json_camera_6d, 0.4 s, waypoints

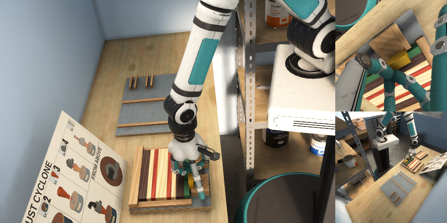R 68 176 1144, 14 74 66, -99 8 12, 0, tips 0 -8 132, 102 -33 138, 6 4 134, -7 5 133, -102 -33 138. Base. Camera 985, -14 -74 -66
{"arm": {"position": [0.068, 0.176, 1.144], "rotation": [-0.033, 0.670, -0.741, -0.990, 0.081, 0.117], "gripper": 0.000, "thumb": [0.000, -0.008, 0.132], "index": [0.102, -0.033, 0.138], "middle": [0.006, 0.004, 0.134], "ring": [-0.007, 0.005, 0.133], "little": [-0.102, -0.033, 0.138]}, "base": [0.000, 0.000, 0.000]}

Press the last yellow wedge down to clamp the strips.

{"arm": {"position": [0.070, 0.198, 1.144], "rotation": [-0.034, 0.666, -0.746, -0.990, 0.082, 0.118], "gripper": 0.000, "thumb": [0.000, -0.006, 0.131], "index": [0.106, -0.034, 0.136], "middle": [0.003, 0.003, 0.132], "ring": [-0.004, 0.003, 0.131], "little": [-0.102, -0.033, 0.138]}, "base": [0.000, 0.000, 0.000]}
